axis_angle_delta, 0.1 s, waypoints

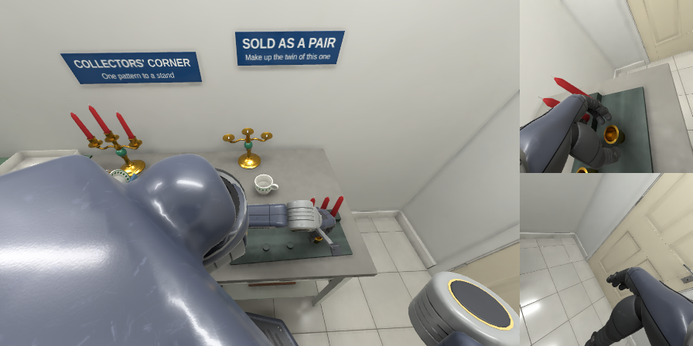R 398 -339 192, 0 0 -100, 100 0 0, 96, tips 15 -12 123, 21 106 124, 4 106 125, -13 107 122, -28 104 102. L 412 193 51, 0 0 -100, -100 2 0, 47, tips 15 -16 125, 24 -77 126, 6 -78 125, -10 -40 66, -21 -40 59. Base. Head 55 46. Camera 79 67 664, 39 57 -72, 82 -57 0

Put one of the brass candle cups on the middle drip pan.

right position: 0.0 0.0 0.0; rotation: 0.42 -0.91 -0.06 0.1
left position: 0.0 0.0 -1.0; rotation: -0.17 -0.60 -0.78 0.4; gripper: 4.6; thumb: 0.0 0.0 0.0; ring: 0.0 0.1 -0.1; little: 0.0 0.0 -0.1
base: 0.0 0.0 0.0
head: -0.5 0.0
